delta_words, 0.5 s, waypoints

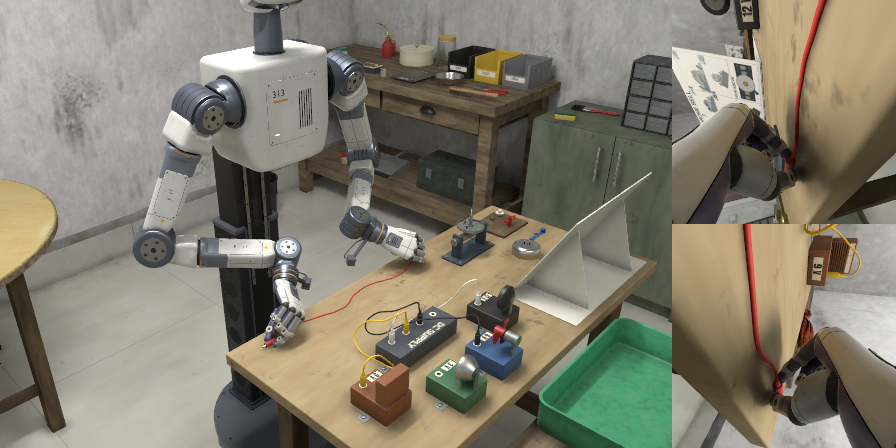R -164 926 1216, -54 62 -57, 70 -5 -71, 4, tips 13 33 125, 16 60 126, 7 44 75, -10 41 66, -21 39 60. L 220 926 1587, 60 61 52, -68 6 73, 2, tips 13 -34 125, 16 -59 126, 7 -44 74, -10 -40 66, -22 -39 59. Base. Camera 937, -1 46 89, 100 2 0

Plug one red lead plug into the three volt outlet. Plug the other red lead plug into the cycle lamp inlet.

R down 1 tipright 1 close 3t504520493i504480492m500500497r500500497l500500497 L down 1 away 1 tipaway 0 close 2t504478491i504523490m500500497r500500498l501499498 B500500500
